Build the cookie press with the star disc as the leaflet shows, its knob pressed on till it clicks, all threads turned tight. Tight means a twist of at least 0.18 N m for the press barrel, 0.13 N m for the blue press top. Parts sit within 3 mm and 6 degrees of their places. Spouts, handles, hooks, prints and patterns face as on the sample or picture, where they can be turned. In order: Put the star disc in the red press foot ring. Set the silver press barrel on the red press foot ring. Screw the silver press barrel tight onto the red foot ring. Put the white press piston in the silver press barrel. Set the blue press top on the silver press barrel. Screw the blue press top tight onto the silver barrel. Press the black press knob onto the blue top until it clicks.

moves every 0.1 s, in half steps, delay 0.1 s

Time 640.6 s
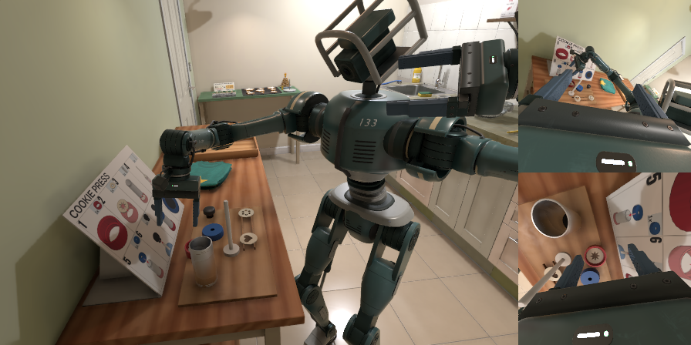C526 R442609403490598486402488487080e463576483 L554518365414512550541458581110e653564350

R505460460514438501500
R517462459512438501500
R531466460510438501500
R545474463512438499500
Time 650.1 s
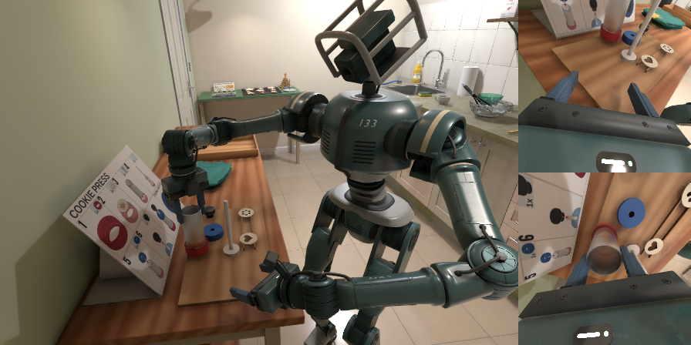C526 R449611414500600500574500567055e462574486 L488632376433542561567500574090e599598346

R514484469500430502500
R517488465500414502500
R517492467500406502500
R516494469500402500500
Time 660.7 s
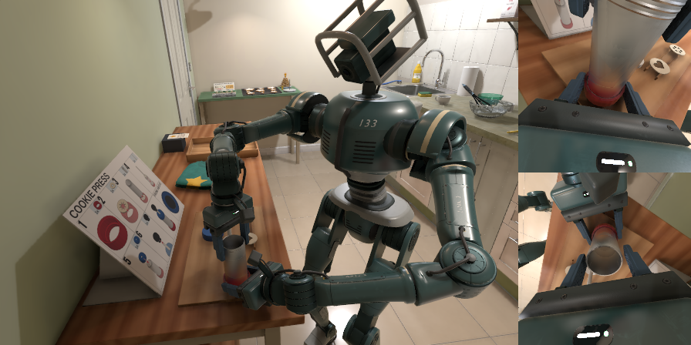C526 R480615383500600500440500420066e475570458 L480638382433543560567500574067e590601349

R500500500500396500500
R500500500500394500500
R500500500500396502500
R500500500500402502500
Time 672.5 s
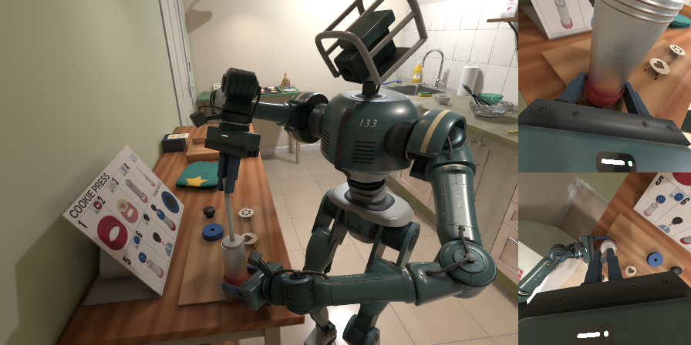C526 R479575382480594473420500559011e473547466 L480638382433543560567500574067e590601349

R500548500
R500554500
R502556500
R500556500
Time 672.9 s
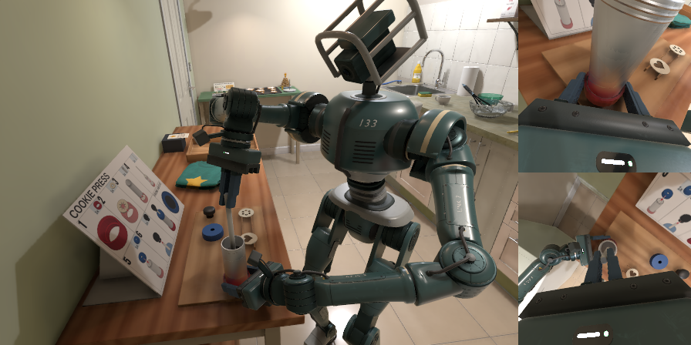C526 R479585382480594473420500559011e471552467 L480638382433543560567500574067e590601349

R500554500
R500552500
R500546500
R500534500
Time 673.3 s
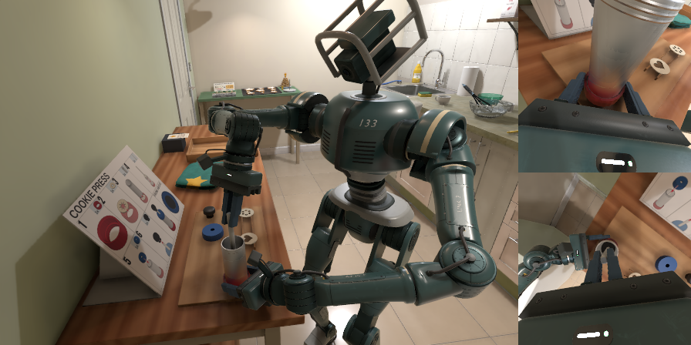C526 R479599382480594473420500559011e469560468 L480638382433543560567500574067e590601349

R502524500
hold
R500502500
hold
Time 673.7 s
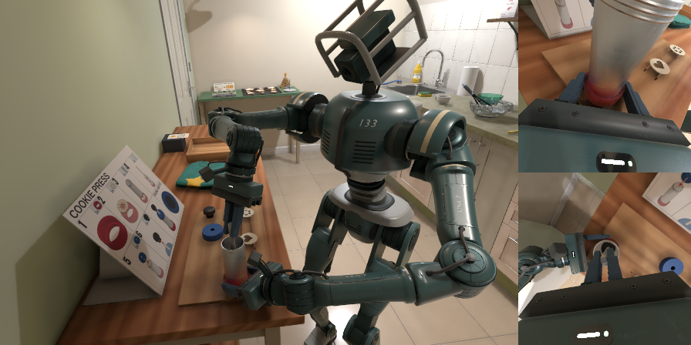C526 R479603382480594473419500559011e469561468 L480638382433543560567500574067e590601349

hold
R500500500500500500540
R500498502500500500540
R500498502500500500540
R502494502500500500540
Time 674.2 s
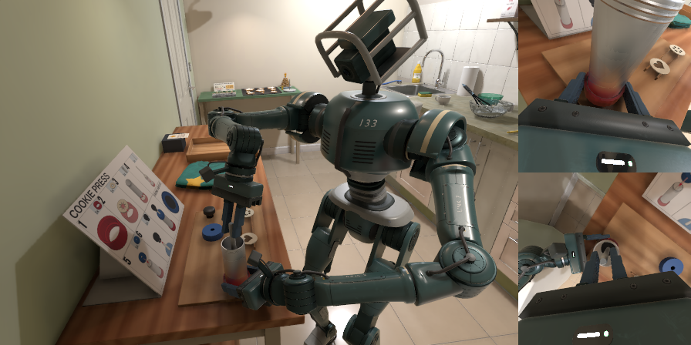C526 R479603382480594473419499559025e469561469 L480638382433543560567500574067e590601349

R504482504500500500540
R505468510500500500540
R506452523502494500536
R505446537506484502500
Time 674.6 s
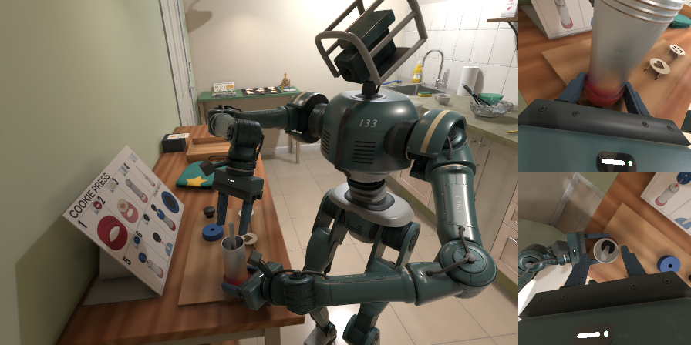C526 R480599383480594473420500559061e468559469 L480638382433543560567500574067e590601349

R490460555512472505500
R474486572516460505500
R464510577518450505500
R462526575520444506500
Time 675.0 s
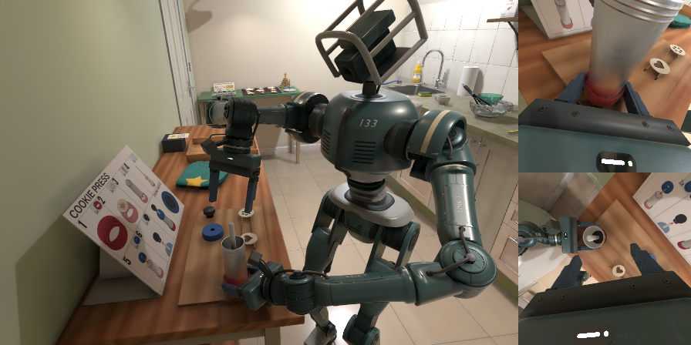C526 R478591395482596476409493541088e465556478 L480638382433543560567500574067e590601349

R465534568520440504500
R465536564520440504500
R465540560518440503500
R467544558518438501500
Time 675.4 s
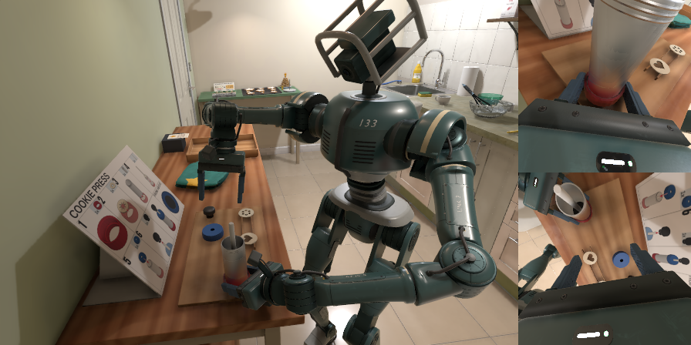C526 R470597411489598484401488496088e461560492 L480638382433543560567500574067e590601349

R468548554516438499500
R468554552516440499500
R468562552514440499500
R468568550512442497500
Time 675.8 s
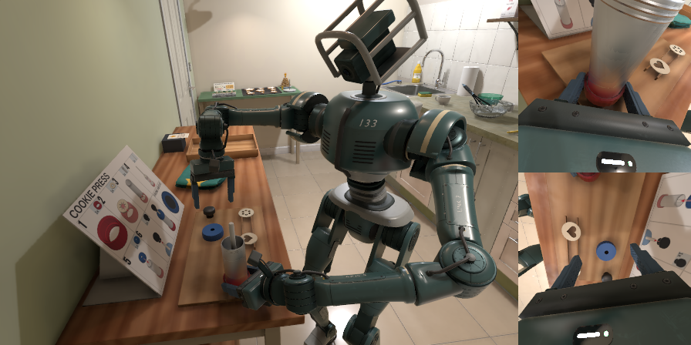C526 R463608423495600493414492450088e460565502 L480638382433543560567500574067e590601349

R473574542510450497500
R482574531508462497500
R491560515504478496500
R496540504502490498500e500506500
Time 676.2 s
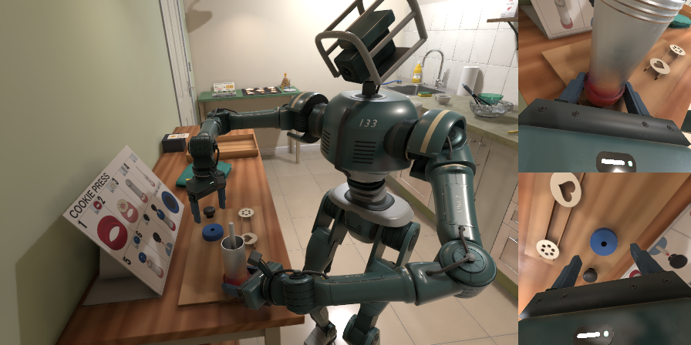C526 R457624433500600500438499421088e460572509 L480638382433543560567500574067e590601349

R500520500
hold
hold
hold
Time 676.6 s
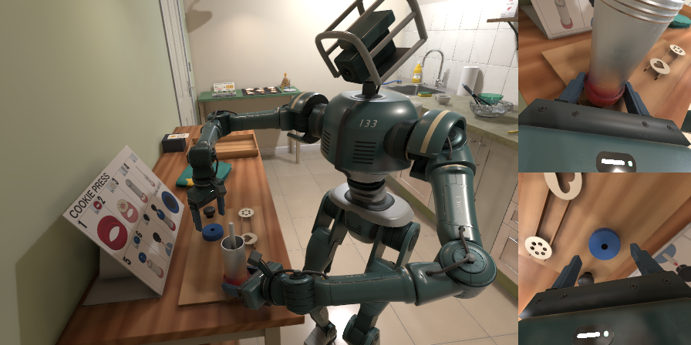C526 R457630433500600501442501419088e460573509 L480638382433543560567500574067e590601349

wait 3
R502508500
R502518498498500502500
R502528498
R502532498
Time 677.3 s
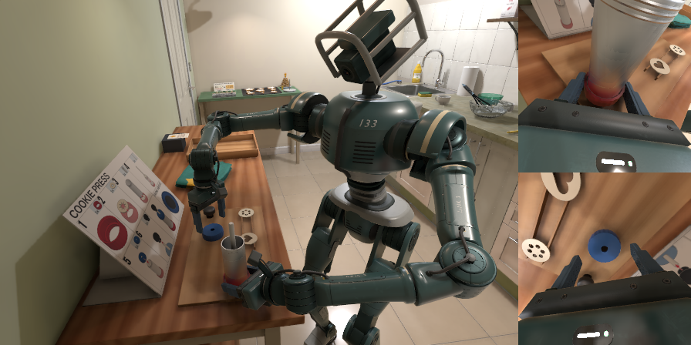C526 R457632433500600500442499419088e460574509 L480638382433543560567500574067e590601349

R502532498
R502530500
R500522500
R498514500
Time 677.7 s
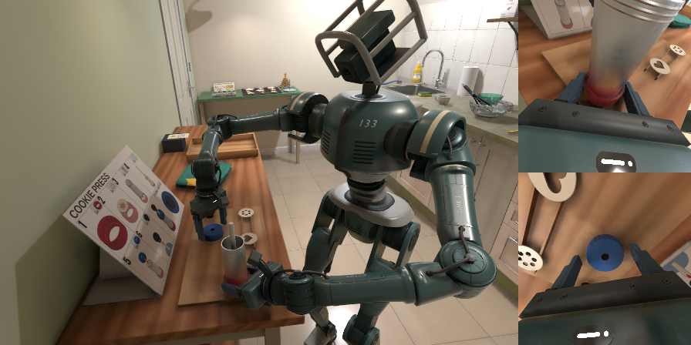C526 R458639433500600500442499419088e461576508 L480638382433543560567500574067e590601349

R500508500
hold
R500500500
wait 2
R500500500500500500460
R500500500500500500460
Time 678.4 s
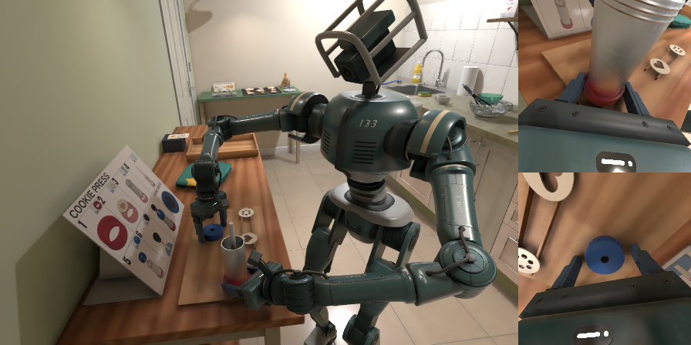C526 R457641433499600500442499419088e461577508 L480638382433543560567500574067e590601349

R500500500500500500460
R500500500500500500460
R500500500500500500460
R500500500500500500490
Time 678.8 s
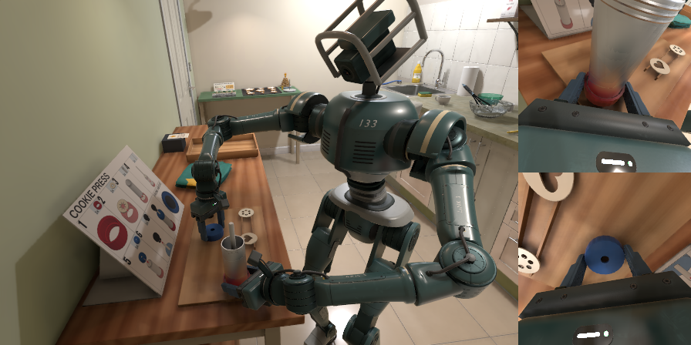C526 R457641433499600500442499419067e461577508 L480638382433543560567500574067e590601349

R500490500500500500490
R500472500500498500490
R502450496500492500500
R505428490500484500500
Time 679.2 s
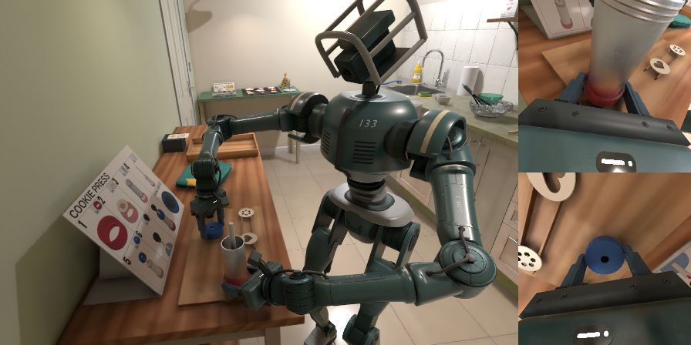C526 R457638433500600500442499418066e461576508 L480638382433543560567500574067e590601349

R510416481500474500500
R512412471500468500500
R517414463502462500500
R519418455502456500500
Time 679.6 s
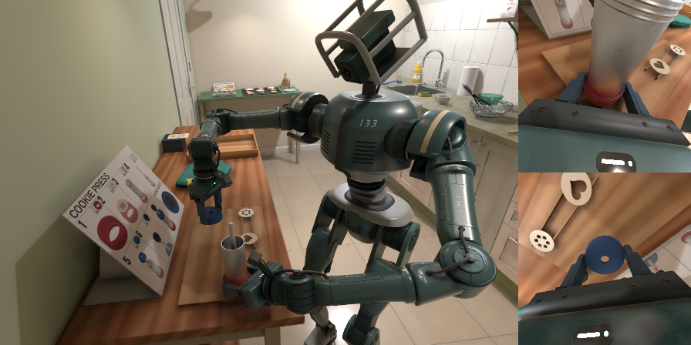C526 R459620429500600499458499409066e460570505 L480638382433543560567500574067e590601349

R524422448500452500500
R527426442500450500500
R529430438500448502500
R531436434500450502500
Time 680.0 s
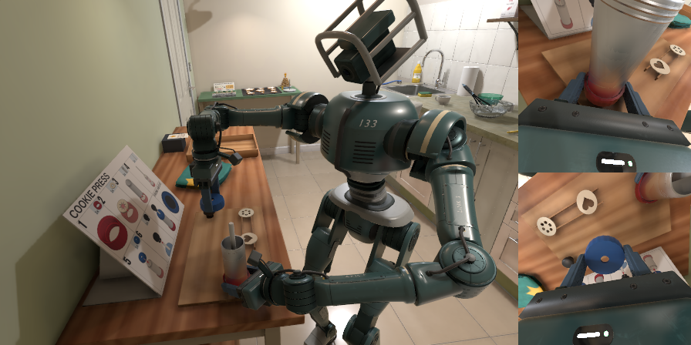C526 R464602417500600500493500400066e461562491 L480638382433543560567500574067e590601349

R534442428500450500500e528452428
R534448426498452500500e534446428
R534456422498456500500e540462425
R536468419500462500500e548476417
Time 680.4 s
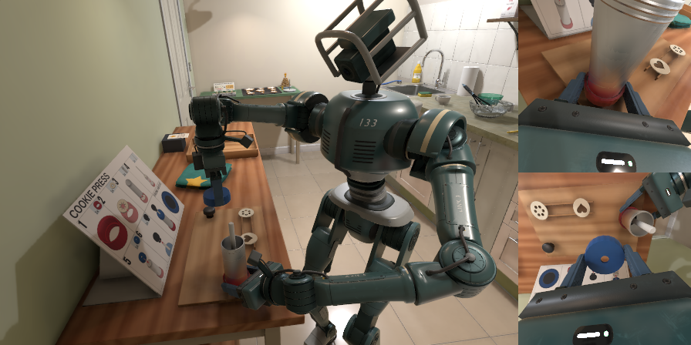C526 R472588400500600500535500406066e469550471 L480638382433543560567500574067e590601349

R534488424500468500500
R529512440498476502500
R517530461498484500500
R507534483500492500500
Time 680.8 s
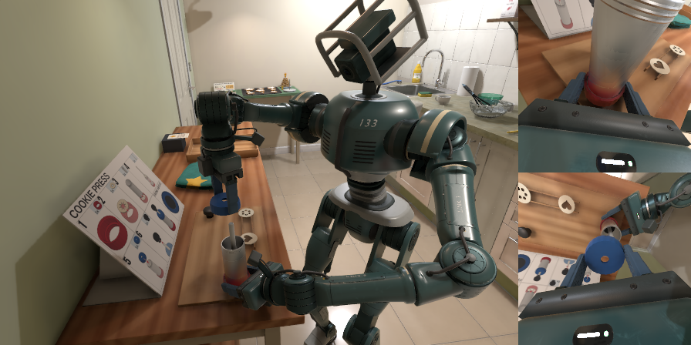C526 R479586386500600500554500416066e477549459 L480638382433543560567500574067e590601349

R502526494500496500500
hold
hold
hold
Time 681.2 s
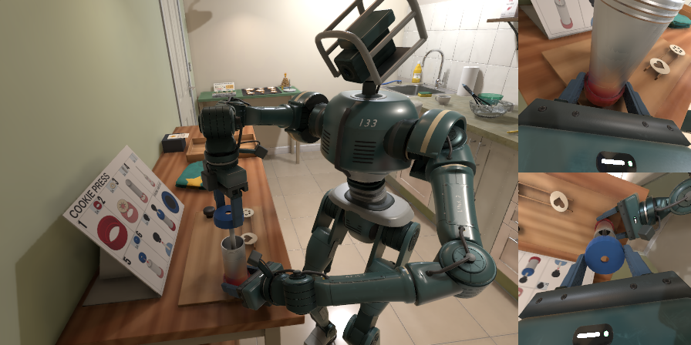C526 R480591383500600500558500418066e477552457 L480638382433543560567500574067e590601349

hold
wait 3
R500514500
R500526502
R500528502
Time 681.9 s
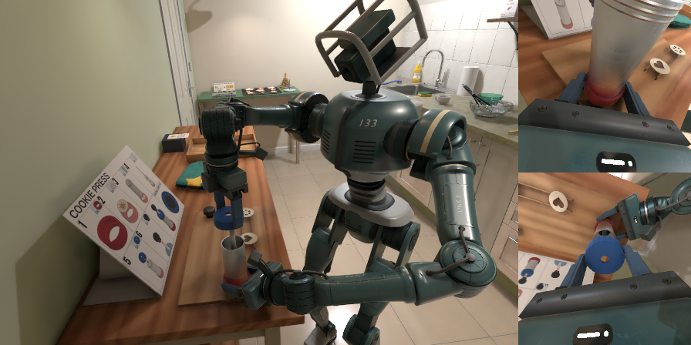C526 R480593383500600500557499418066e477552457 L480638382433543560567500574067e590601349

R500524500
R500522500
R500520500
R500526500
